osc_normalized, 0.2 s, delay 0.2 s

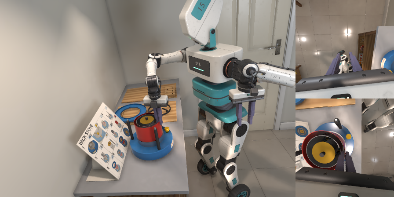R 494 77 185, 0 0 -100, -73 69 0, 7. L 220 420 257, 0 0 -100, 92 -39 0, 37. Base. Camera 836 951 829, -29 -84 -45, -90 40 -18

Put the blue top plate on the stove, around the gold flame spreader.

[-0.002, -0.016, 0.191, 0.001, 0.003, 0.043, 0.87, 0.000, 0.000, 0.000, 0.000, 0.000, 0.000, 0.42, 0.000, 0.000, 0.000]
